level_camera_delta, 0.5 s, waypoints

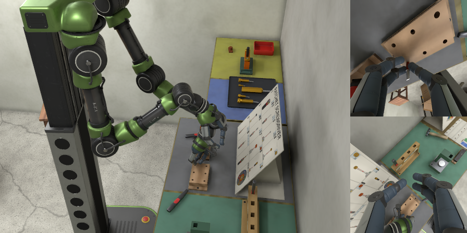R 148 1050 1158, 35 82 -46, -79 0 -61, 11, tips 0 -12 146, 12 17 146, -12 14 146. L 73 1315 1324, -16 98 8, -73 -6 -68, 3, tips 0 7 144, 12 -17 147, -12 -9 146. Base. Camera 2223, -1 62 78, 100 2 0

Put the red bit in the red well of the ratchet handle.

R500500500t500500500i500500500 L500469499498503498497t500495498i500500500m500506498 B500500500
